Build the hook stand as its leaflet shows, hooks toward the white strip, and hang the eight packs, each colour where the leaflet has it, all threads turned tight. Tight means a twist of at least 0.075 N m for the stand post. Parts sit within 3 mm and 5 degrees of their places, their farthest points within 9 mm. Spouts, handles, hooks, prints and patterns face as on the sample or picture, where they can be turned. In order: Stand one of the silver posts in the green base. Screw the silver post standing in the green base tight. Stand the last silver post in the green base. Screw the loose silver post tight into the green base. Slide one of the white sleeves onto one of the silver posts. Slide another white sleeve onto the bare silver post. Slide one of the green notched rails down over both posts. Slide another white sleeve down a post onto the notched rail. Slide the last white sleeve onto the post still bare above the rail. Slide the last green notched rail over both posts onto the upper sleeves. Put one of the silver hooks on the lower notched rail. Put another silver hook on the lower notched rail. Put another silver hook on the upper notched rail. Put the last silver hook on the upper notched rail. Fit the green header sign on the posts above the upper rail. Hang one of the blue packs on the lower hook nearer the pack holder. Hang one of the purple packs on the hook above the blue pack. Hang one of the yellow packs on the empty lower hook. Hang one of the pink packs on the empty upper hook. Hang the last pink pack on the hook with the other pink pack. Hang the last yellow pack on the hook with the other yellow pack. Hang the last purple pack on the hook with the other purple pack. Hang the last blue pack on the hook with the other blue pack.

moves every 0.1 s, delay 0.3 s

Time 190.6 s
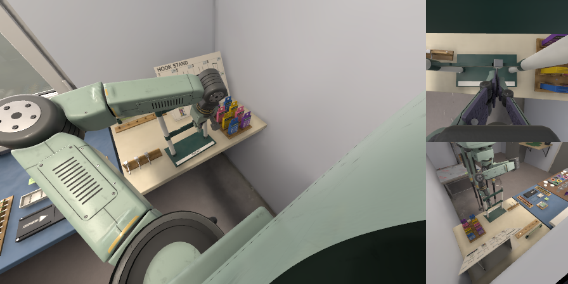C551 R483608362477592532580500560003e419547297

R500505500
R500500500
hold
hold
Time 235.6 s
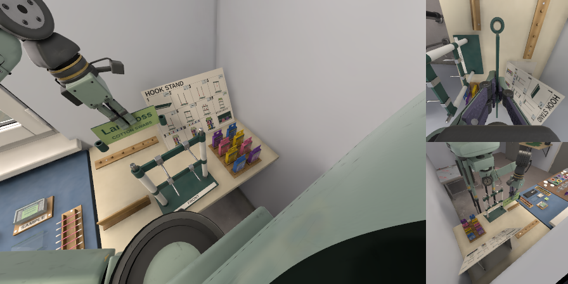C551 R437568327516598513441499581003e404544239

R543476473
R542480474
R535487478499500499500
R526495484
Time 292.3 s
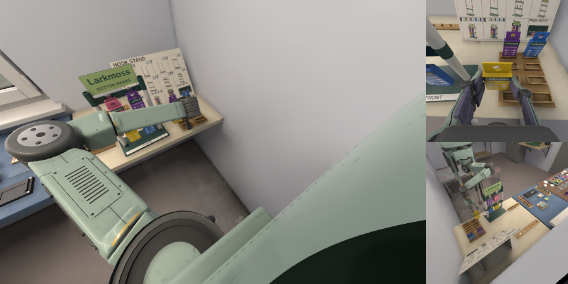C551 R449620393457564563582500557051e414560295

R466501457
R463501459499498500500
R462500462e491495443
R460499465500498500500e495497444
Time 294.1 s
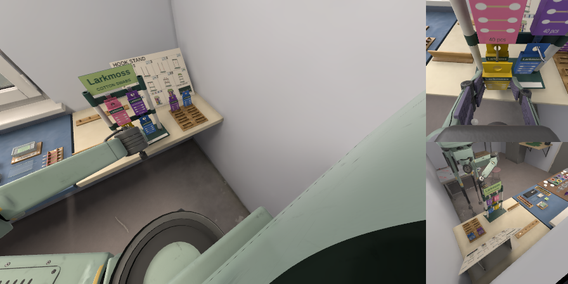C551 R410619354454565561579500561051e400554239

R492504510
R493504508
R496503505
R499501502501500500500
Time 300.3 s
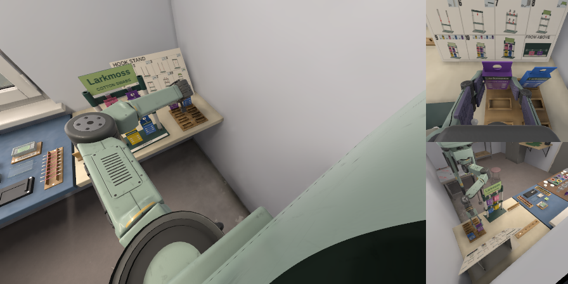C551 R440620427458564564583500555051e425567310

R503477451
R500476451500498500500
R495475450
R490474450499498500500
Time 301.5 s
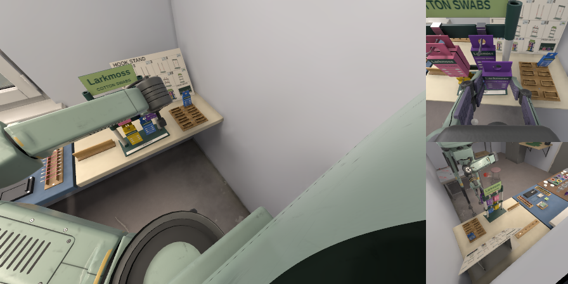C551 R431589368454564562580500560051e404547262

hold
R499500502
hold
hold
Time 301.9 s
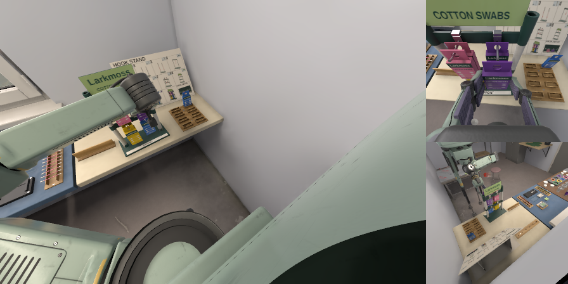C551 R426587366454565561580500560051e402550255

hold
R497501504
R494502508
R492503510
R492504510
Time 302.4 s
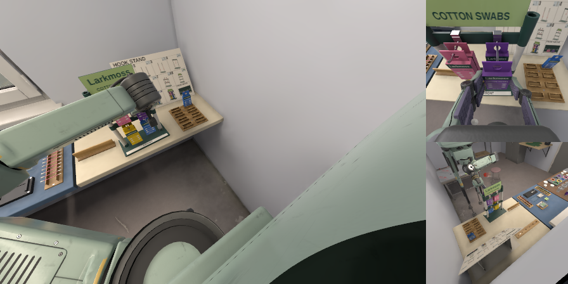C551 R426587367454565561580500561051e402550256

R493504510
R494504509
R496502505
R499501501501499500500
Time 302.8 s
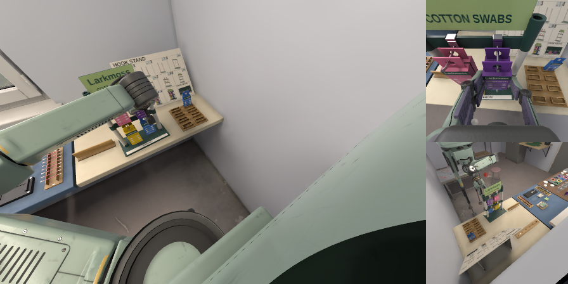C551 R423589371454565561580500561051e402551257

hold
R500500500500500500500
hold
hold
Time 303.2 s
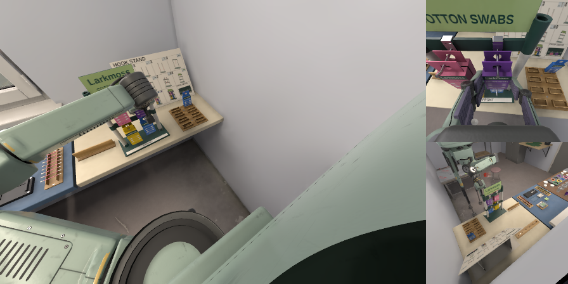C551 R421590373453564561579500561051e402551259

R500500500500500500506
hold
hold
hold
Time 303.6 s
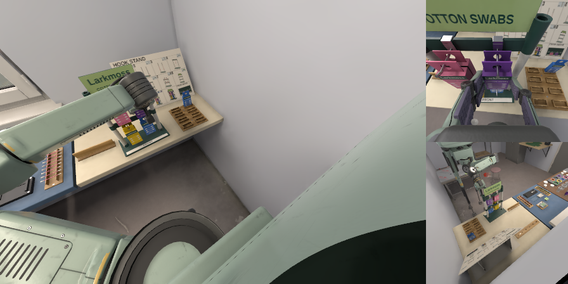C551 R421590373453565561579500561051e402551259

hold
hold
R506498492
R513497484
R517498482
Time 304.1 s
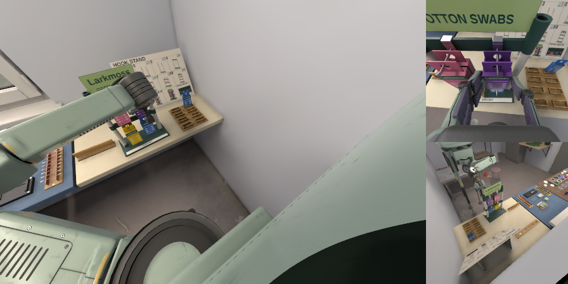C551 R421590373453565561579500561057e402551259

R518501489500500500506
R524507502
R530513516501501501500e505503534
R536519528e509506549
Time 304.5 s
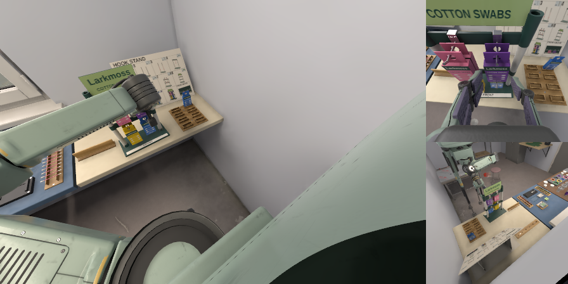C551 R426589368453564561579500561057e402550257

R536522536e514507556
R533522540500501500500e518508555
R531522543e520511552
R527521546501502500500e522514549
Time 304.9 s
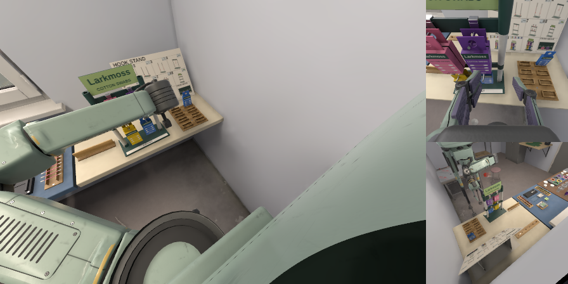C551 R438594373453563562580500560063e404550269

R523521548
R520522550501502500500
R517521550
R514520551500502500500
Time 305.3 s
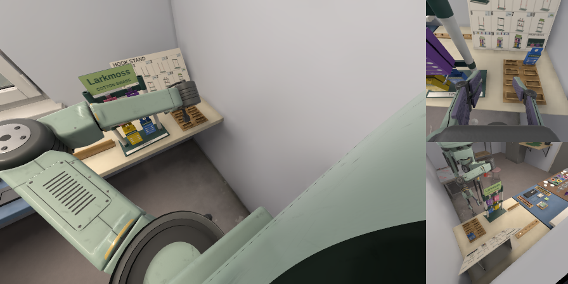C551 R451603391454563562580500559063e413555292

R513520552
R511521551500502499500
R509520550500502499500
R506518544500502499500
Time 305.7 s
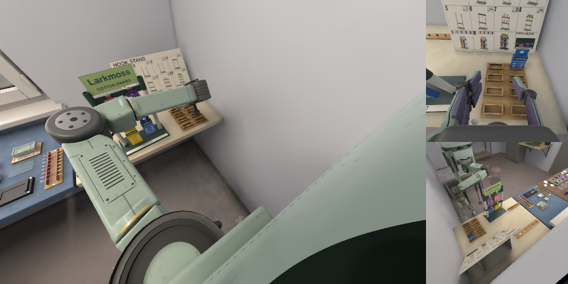C551 R459612413455563563582500558063e424561309

R503515534
R499510520500501500500
R497506509e504509503
R497502503
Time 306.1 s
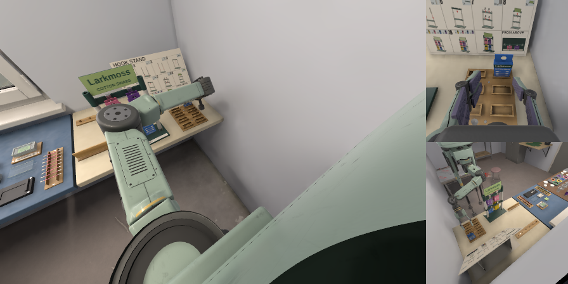C551 R463621433457564563583500556063e438568321

R498500501
hold
hold
hold
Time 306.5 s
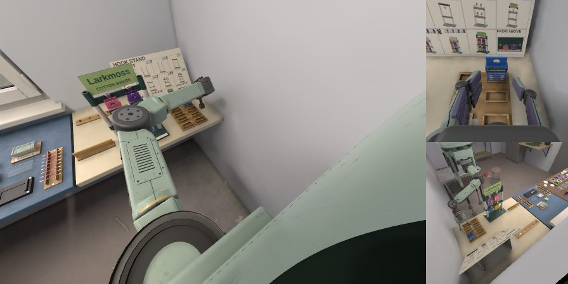C551 R463623439457564563583500556063e441571324

R497504504
R494508508500500499497
R492512511
R492513512
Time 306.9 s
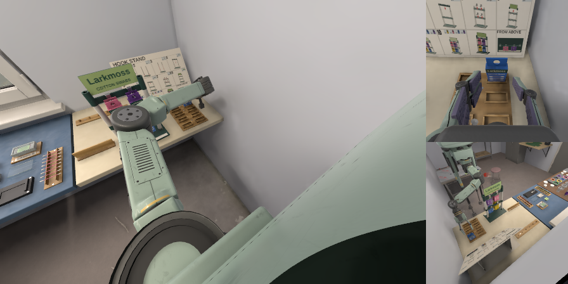C551 R463623439457564564583500556063e441571324

R492511511
R494509508
R497505504
hold
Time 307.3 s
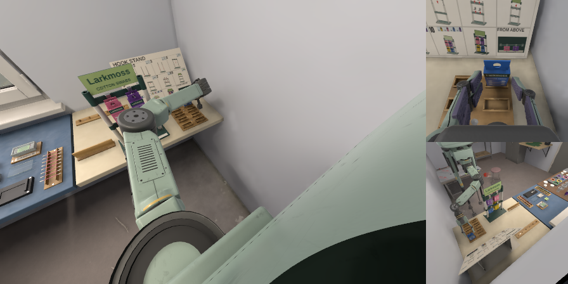C551 R459628444458565564583500556060e443574325

hold
R499500500500500500489
hold
hold
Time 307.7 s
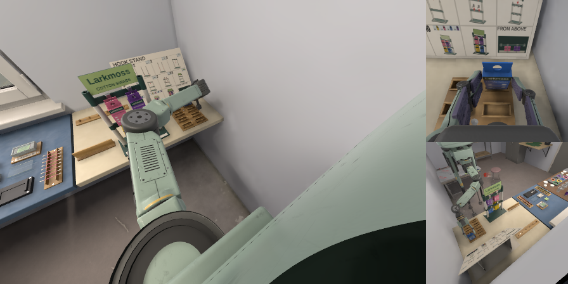C551 R458630445458565564583499556060e445576326

hold
hold
hold
R501491500
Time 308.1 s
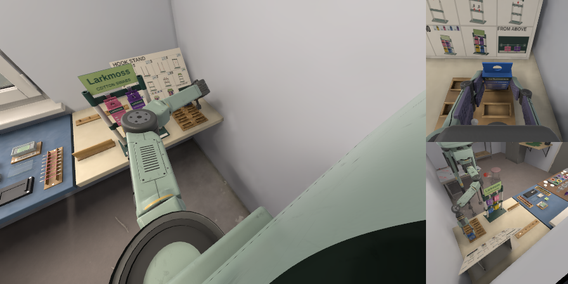C551 R458630445458565564583499556051e445576326

R500484499
R498484493
R496489484
R492493471
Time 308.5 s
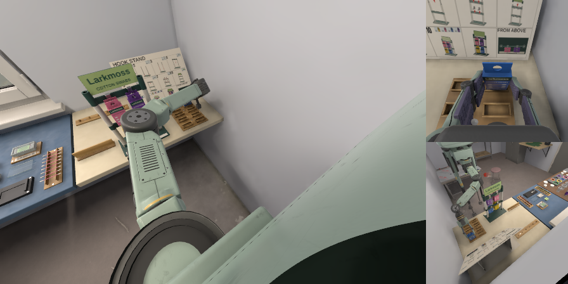C551 R458628445458565564583499556051e445575326

R489495459500499500500
R486497451
R486499449500499500500e463493467
R485500447e466495467
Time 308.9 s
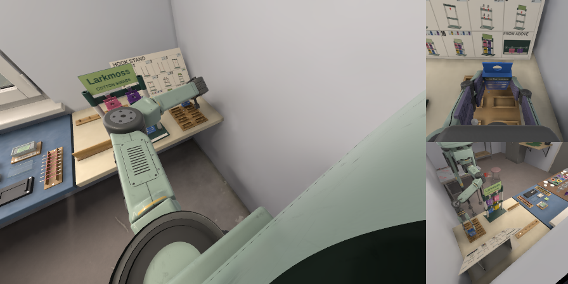C551 R456623436458564564583499556051e438571321

R486499449499498500500
R485499447
R484499447499498500500
R482499449
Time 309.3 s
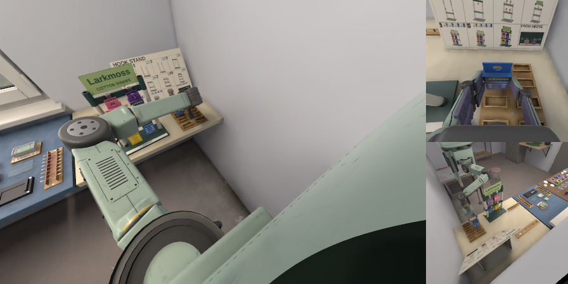C551 R450623415457564564582499557051e422568308

R480498449500498500500
R478497449e479494455
R477497451499498500500e480495452
R474496453
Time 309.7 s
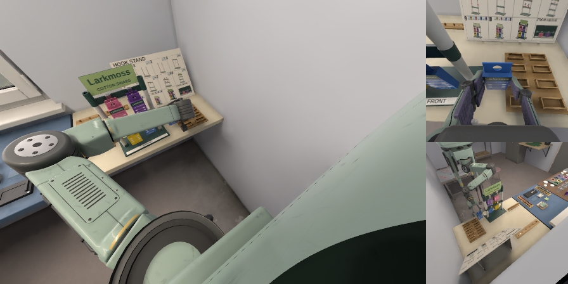C551 R443622392456564563581499558051e411564292

R474495459
R478496471500499500500
R482498481
R488499493499499500500
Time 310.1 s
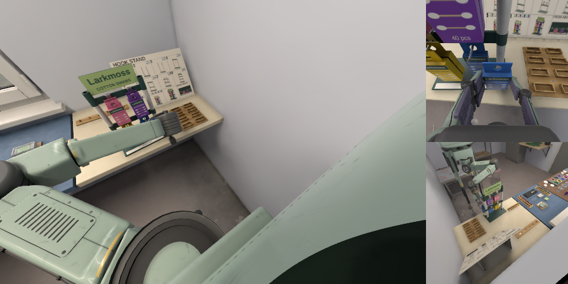C551 R433620372454564562580500560051e402561272

R493500501
R497500503
hold
hold
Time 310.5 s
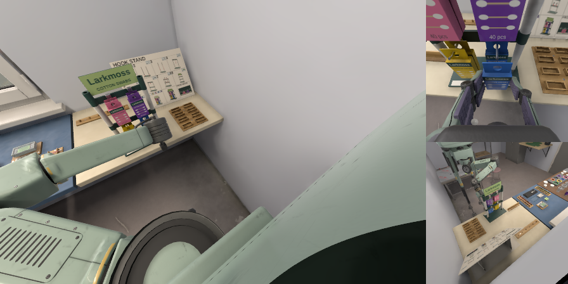C551 R426619366454565561580500561051e400559259

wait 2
R497500505
R494500509
R493502510501500499500
R492504510
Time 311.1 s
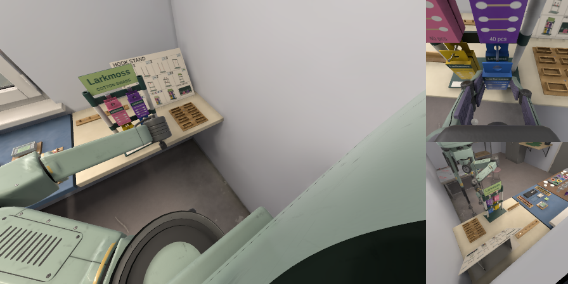C551 R426619366454565561579500561051e400559260

R492504510
R494504509
R496502505
R498501502
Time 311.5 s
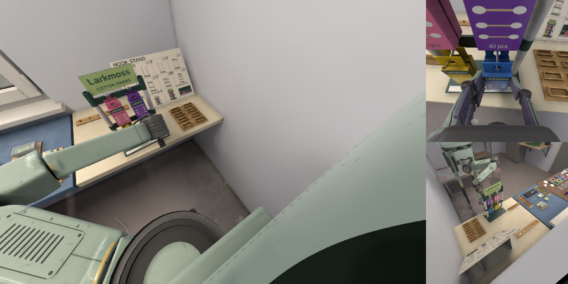C551 R423620370454565561579499561051e400560261

hold
hold
R500500500500500500506
hold
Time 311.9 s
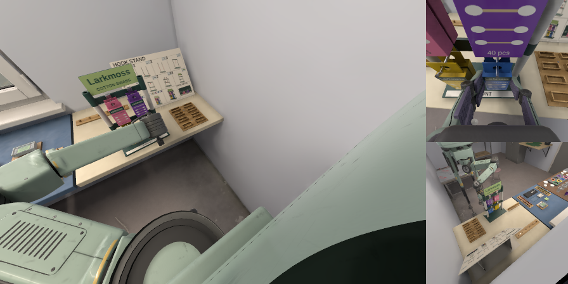C551 R421621373454565561579499561051e400561262

hold
hold
hold
hold
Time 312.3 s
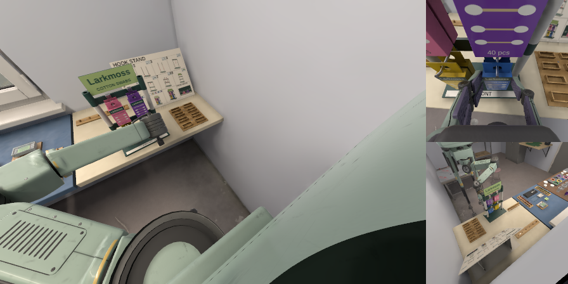C551 R421621373454565561579499561057e400561262

R506499493
R512497485500500500523
R518494476
R522490470e500495489
R524484469
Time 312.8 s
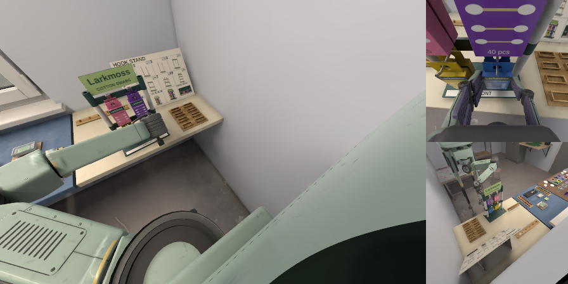C551 R422621372454565561579499561057e400561262

R523481469
R519482475
R514486481
R509491489
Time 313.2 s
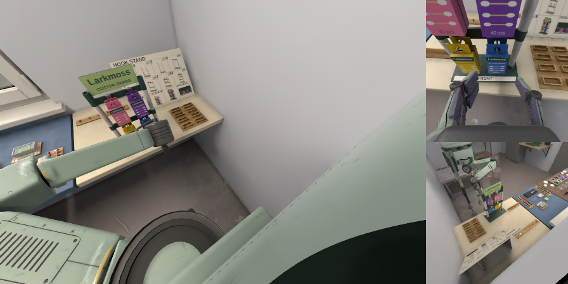C551 R431617360454564561579499561079e400558257

R504496494
R502499498
hold
R500500500
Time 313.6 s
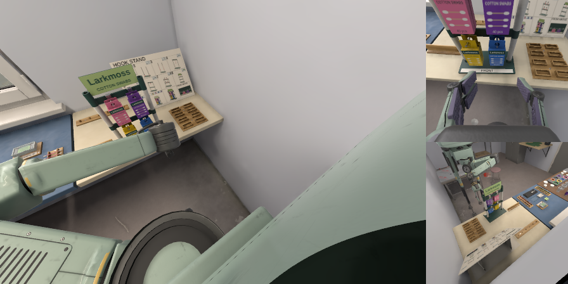C551 R437611352454564561579499561080e401553254

hold
hold
hold
hold
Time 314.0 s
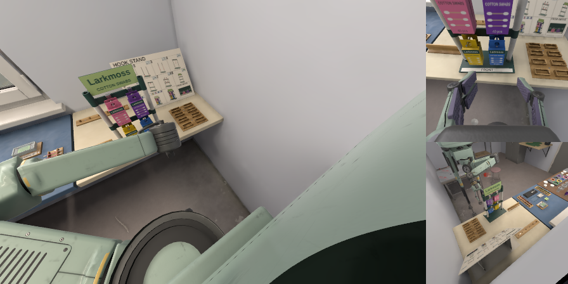C551 R438611351454565561579499561080e401553254

hold
hold
hold
hold
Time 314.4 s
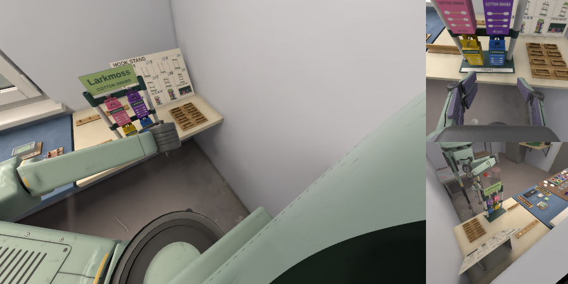C551 R438611351454565561579499561080e401553254

hold
hold
hold
hold
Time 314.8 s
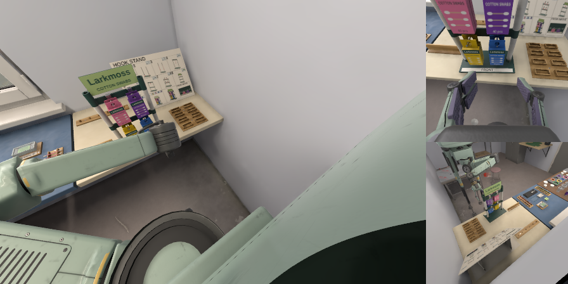C551 R438611351454565561579499561080e401553254

done
